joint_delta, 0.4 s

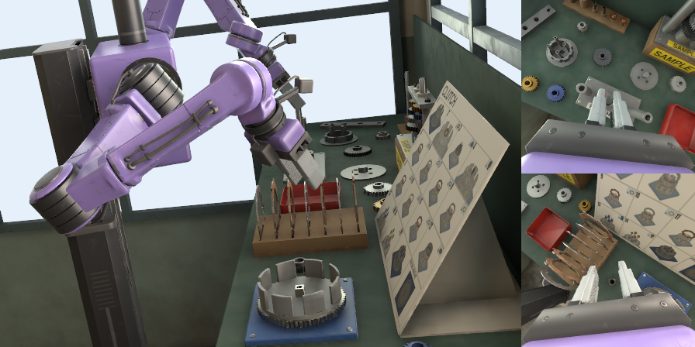R joints 122 137 83 131 64 110 -67, 301 -474 983, 45 26 -86, 50 -87 0, 38. L joints 156 22 45 137 78 56 86, 418 87 987, 53 0 -85, 0 -100 0, 14. Torso joints 704. Base. Camera 84 -1526 1341, 13 94 -30, 98 -17 -13

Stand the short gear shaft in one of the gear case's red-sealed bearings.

R411609393497535307443500 L500500500500500500500486 B500500500
